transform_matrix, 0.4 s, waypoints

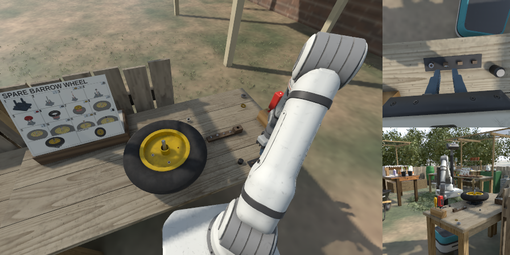R 403 -284 46, -11 -3 -99, -23 97 -1, 24. Base. Head -7 49. Camera 1 140 757, 65 -8 -75, -13 -99 0
matrix: -0.968 -0.229 -0.105 0.403 -0.227 0.973 -0.033 -0.284 0.110 -0.008 -0.994 0.046; gripper: 0.024
base: 0.000 0.000 0.000
head: -0.128 0.854

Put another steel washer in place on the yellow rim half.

matrix: -0.970 -0.219 -0.105 0.406 -0.218 0.976 -0.023 -0.283 0.107 0.000 -0.994 0.017
